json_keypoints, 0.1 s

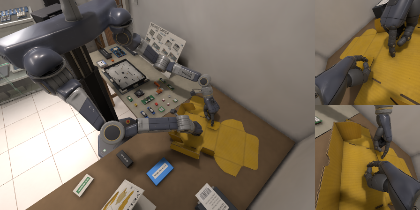R 593 57 16, -4 -7 -100, 46 89 -9, 0, tips 33 78 94, 29 110 121, 5 40 64, -10 37 59, -22 37 55. L 642 222 13, 1 -9 -100, -85 53 -6, 0, tips 33 -78 94, 30 -112 120, 5 -41 64, -10 -37 59, -22 -38 54. Base. Camera 648 -389 805, -32 53 -78, 87 50 -2
{"right": {"points": [597.8, 66.2, 135.8, 588.0, 48.6, 17.1, 597.1, 66.3, 15.4], "thumb": [32.5, 78.2, 94.0], "index": [29.3, 110.4, 121.4], "middle": [5.3, 40.4, 64.1], "ring": [-10.1, 37.1, 59.0], "little": [-21.6, 37.4, 54.7]}, "left": {"points": [640.0, 232.5, 132.4, 633.2, 227.2, 12.3, 650.1, 216.6, 13.5], "thumb": [33.1, -77.9, 94.4], "index": [29.8, -111.9, 120.4], "middle": [5.3, -40.6, 64.4], "ring": [-9.9, -37.4, 58.6], "little": [-22.1, -37.6, 54.3]}, "base": [0.0, 0.0, 0.000]}

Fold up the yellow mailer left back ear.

{"right": {"points": [597.5, 68.3, 122.4, 585.1, 44.3, 5.0, 594.1, 61.9, 2.2], "thumb": [32.9, 77.4, 94.0], "index": [26.3, 100.4, 124.4], "middle": [5.3, 40.4, 64.0], "ring": [-10.2, 37.3, 58.7], "little": [-21.3, 37.4, 54.7]}, "left": {"points": [640.2, 239.8, 150.9, 633.1, 234.7, 30.8, 650.1, 224.1, 32.0], "thumb": [33.1, -77.8, 94.4], "index": [27.6, -107.2, 121.9], "middle": [5.2, -40.6, 64.3], "ring": [-10.0, -37.3, 58.2], "little": [-21.9, -37.6, 54.3]}, "base": [-0.2, 0.0, -0.001]}
